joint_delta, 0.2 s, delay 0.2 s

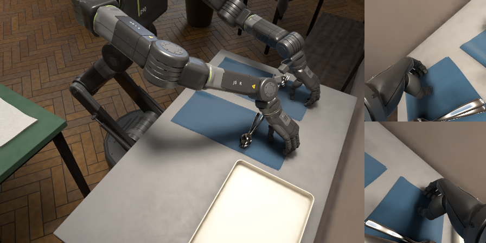R joints 89 20 -113 63 60 -45 68, 665 -141 15, 0 0 -100, 100 -7 0, 39, tips 15 20 124, 21 74 125, 4 74 125, -13 75 121, -28 77 109. L joints 60 8 -48 54 25 -63 30, 679 91 16, 0 0 -100, -100 7 0, 39, tips 15 -20 124, 21 -74 125, 4 -74 125, -12 -75 122, -27 -77 109. Torso joints 282. Base. Camera 640 -800 767, -30 58 -75, 88 48 1

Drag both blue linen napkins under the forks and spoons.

R496497500493501502497495t500504500i500496500m500495500r500495500l500496500 L500499500493500506499494t500495500i500505500m500506500r500505500l500505500 B500500500
